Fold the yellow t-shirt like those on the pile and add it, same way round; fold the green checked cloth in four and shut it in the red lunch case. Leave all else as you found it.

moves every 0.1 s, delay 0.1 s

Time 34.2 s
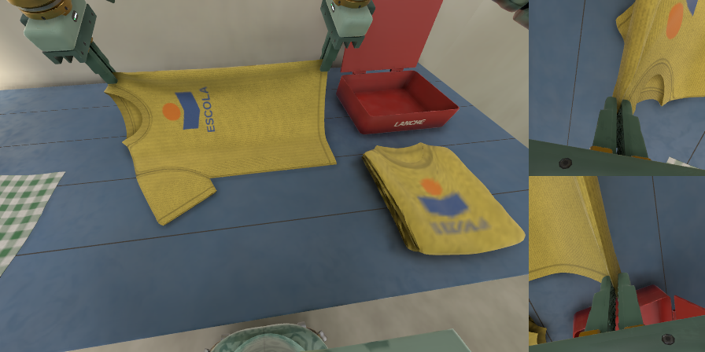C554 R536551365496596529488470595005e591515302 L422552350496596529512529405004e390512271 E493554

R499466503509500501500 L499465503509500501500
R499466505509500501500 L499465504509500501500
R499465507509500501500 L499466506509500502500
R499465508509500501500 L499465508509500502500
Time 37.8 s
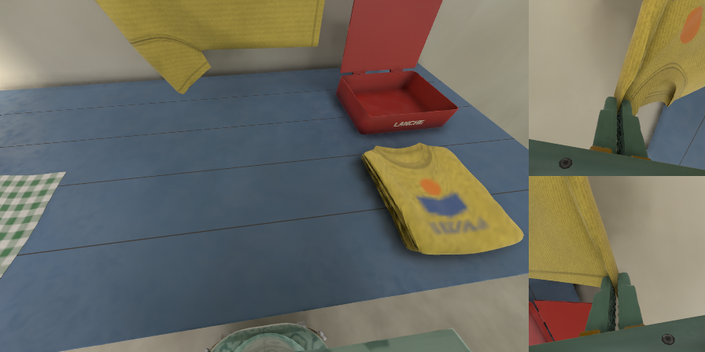C554 R533488392489558581493419558005e575495298 L419489377490558581507581442003e406497275 E493554

hold
hold
hold
hold
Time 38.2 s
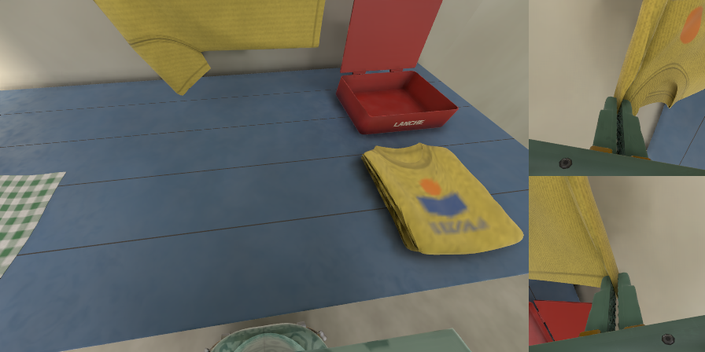C554 R533488392489558581493419558005e575495298 L419489377490558581507581442003e406497275 E493554

hold
hold
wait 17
R500504497499501500500 L500504497499499500500
R500509496498501500500e504508503 L500509496498499499500
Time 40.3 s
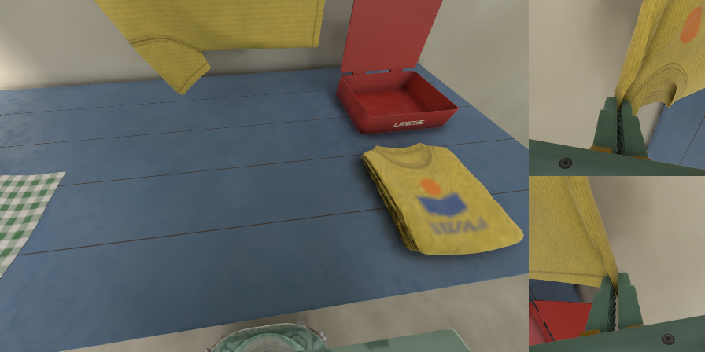C554 R533488391489558581493419558005e575496298 L419489377490558581507581442003e405497275 E493554

R501515493497500500500e510509503 L500515493497500499500
R502519490496500499500 L501519490496500499500
R503519484495500499500 L502520484495500499500
R503519479494500499500 L502520480494500499500
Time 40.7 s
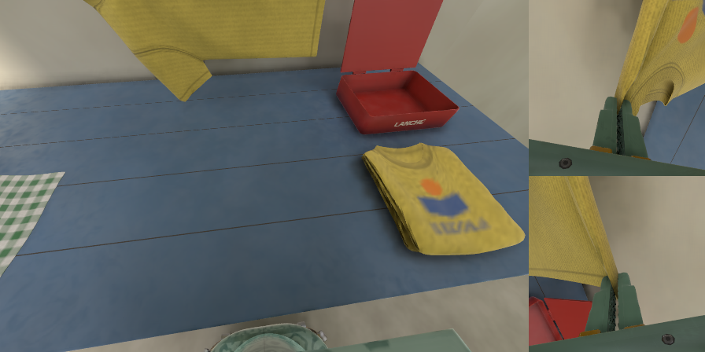C554 R533495388490562578492422562005e581498298 L419496374490562578508578438003e400499273 E493554

R503519477494500499500 L503519477494500499500e484501487
R504519475494500499500 L503519475493500499500
R504518474493500499500 L503518474493500499500
R504519475493500499500 L503519475493500499500
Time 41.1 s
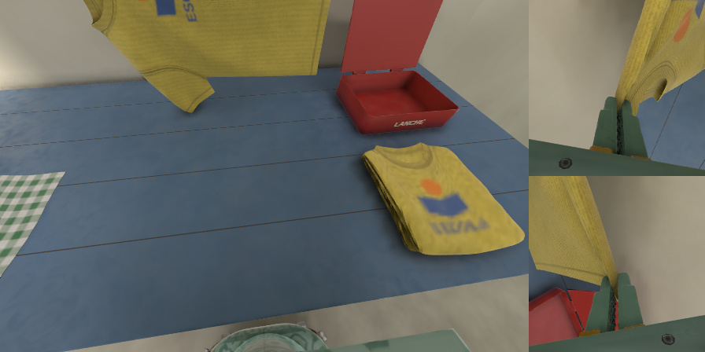C554 R535504379491568572492427568005e589500297 L420504364491569572509573432003e394500268 E493554

R503520476492500499500 L503520476492500499500
R503520477492500499500 L502520477492500499500
R503519477492500499500 L502520477492500499500
R503520476492500499500 L503520477492500499500
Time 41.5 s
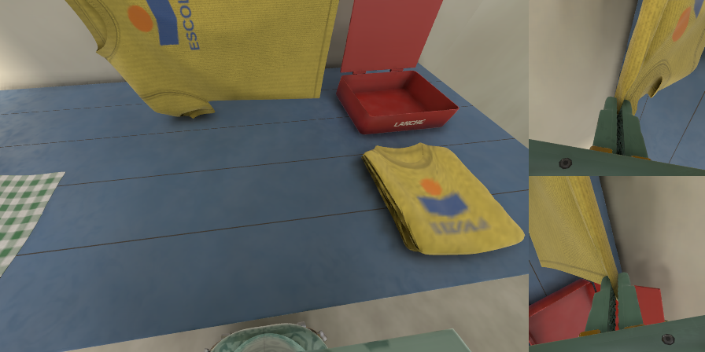C554 R536512369492576565491435575005e594502295 L421513354491576565510566425003e389502264 E493554

R504520477493500499500 L503520477492500499500
R504520477493500499500 L503520477492500499500
R504520477492500499500 L502520477492500499500
R503520477492500499500 L502521477493500499500
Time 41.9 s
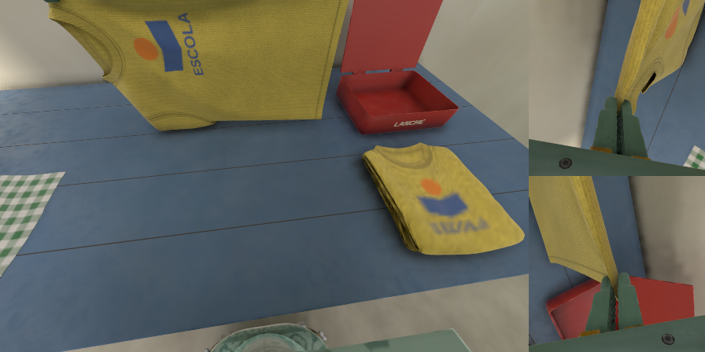C554 R537521359493582557490443581005e599504294 L423522345493582556511557419003e385504260 E493554

R503520477492500499500 L503520477493501500500
R503520477493500499500 L503520477492500500500
R504521477493500499500 L503520477492500499500
R504521478493500499500 L502521477492500499500
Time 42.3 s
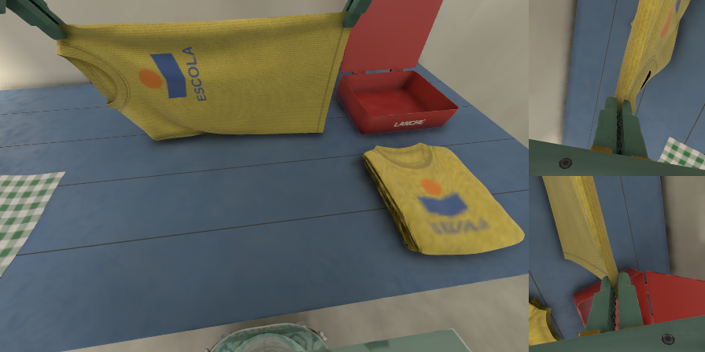C554 R538530350494588548489452587005e603506293 L424531336493588548511548413003e382505257 E493554

R503520477492501499500 L502521477492500499500
R503520477492500499500 L503521478492500499500
R503520477492500499500 L503520478493500499500
R504520478493500499500 L503520478493500499500
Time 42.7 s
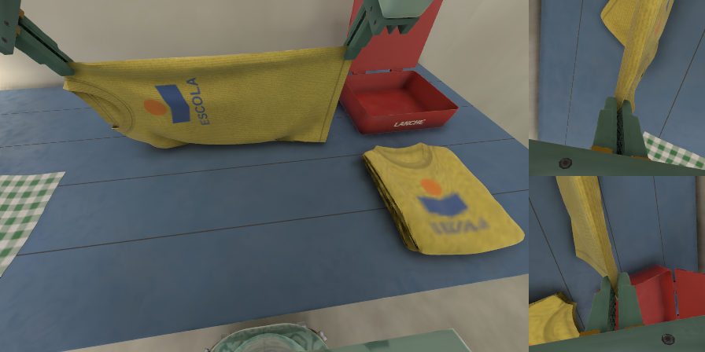C554 R540539341495592538489461592005e606509292 L425540326495592538512539409003e379508254 E493554

R503520478493500499500 L502520477493500499500
R503520478493500499500 L502520478493500499500
R503520478494500499500 L503520478493500499500
R504520477494500499500 L503521478493500499500
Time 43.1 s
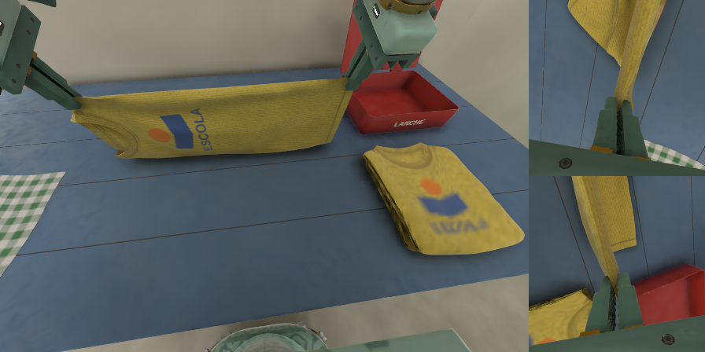C554 R540548332496596529488471595005e609513291 L426549317496595529512530405003e376510251 E493554

R504520478493500499500 L503521478493500499500
R503520478493500499500 L503520478493500500500
R503520478494500499500 L502520478494500500500e496502493
R503520478494500499500 L502520478494500499500e496505494
